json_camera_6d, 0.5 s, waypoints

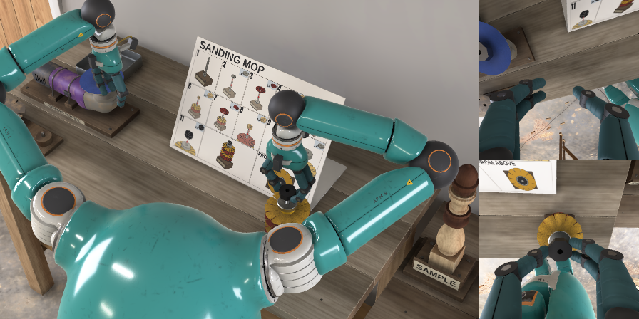R 101 64 1699, 4 69 72, 85 35 -39, 28, tips 0 -23 145, 12 23 146, -12 23 146. L -297 -154 1887, 3 69 72, 59 57 -58, 42, tips 0 30 145, 12 -29 146, -12 -29 147. Base. Camera 1468, -3 -69 -72
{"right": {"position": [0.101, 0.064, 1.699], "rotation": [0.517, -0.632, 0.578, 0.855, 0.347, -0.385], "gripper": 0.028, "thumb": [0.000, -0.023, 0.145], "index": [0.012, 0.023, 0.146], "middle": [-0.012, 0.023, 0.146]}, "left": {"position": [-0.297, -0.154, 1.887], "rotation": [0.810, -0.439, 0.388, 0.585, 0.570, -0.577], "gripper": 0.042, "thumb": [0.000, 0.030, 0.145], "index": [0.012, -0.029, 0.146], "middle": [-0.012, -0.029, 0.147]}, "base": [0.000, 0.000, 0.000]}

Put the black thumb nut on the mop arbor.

{"right": {"position": [0.101, 0.074, 1.707], "rotation": [0.518, -0.640, 0.568, 0.854, 0.347, -0.387], "gripper": 0.014, "thumb": [0.000, -0.011, 0.142], "index": [0.012, 0.014, 0.144], "middle": [-0.012, 0.014, 0.144]}, "left": {"position": [-0.297, -0.154, 1.887], "rotation": [0.810, -0.438, 0.390, 0.585, 0.565, -0.581], "gripper": 0.042, "thumb": [0.000, 0.030, 0.145], "index": [0.012, -0.029, 0.146], "middle": [-0.012, -0.029, 0.147]}, "base": [0.000, -0.001, 0.001]}
